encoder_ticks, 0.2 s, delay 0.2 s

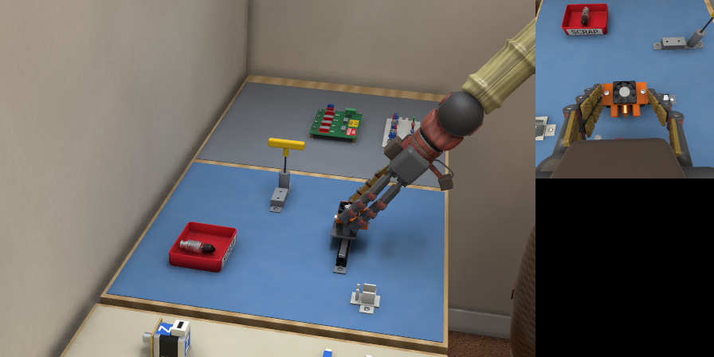R joints -33 -33 70 100 -64 14 78, 500 241 78, 60 15 -78, 25 -97 1, 79. Torso joints 132. Camera 54 1682 844, 36 -83 -43, -91 -42 4
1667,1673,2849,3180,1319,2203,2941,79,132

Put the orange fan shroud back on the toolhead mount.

1670,1674,2848,3182,1318,2199,2937,94,132
